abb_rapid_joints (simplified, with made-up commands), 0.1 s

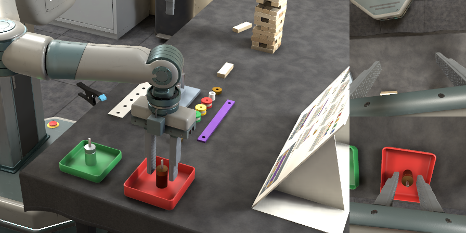R joints 88 58 -87 71 -92 91 -71, 666 -540 45, 0 0 -100, 100 -10 0, 42. L joints 96 38 -80 128 -78 98 -89, 455 146 151, 0 0 -100, 0 100 0, 128. Torso joints 538. Camera 1017 -1491 843, -27 79 -54, 94 34 2
T_ROB_R: MoveAbsJ [87.7,57.6,-86.8,70.8,-91.7,90.7,-71.3], v10, fine, tool0;
T_ROB_R: g_MoveTo 41.8;
T_ROB_L: MoveAbsJ [96.1,38.3,-79.7,127.7,-77.5,98.2,-89.2], v10, fine, tool0;
T_ROB_L: g_MoveTo 128.0;
Set_torso [537.8];

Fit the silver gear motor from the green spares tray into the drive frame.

T_ROB_R: MoveAbsJ [89.2,57.6,-86.5,71.0,-91.4,92.6,-71.2], v60, fine, tool0;
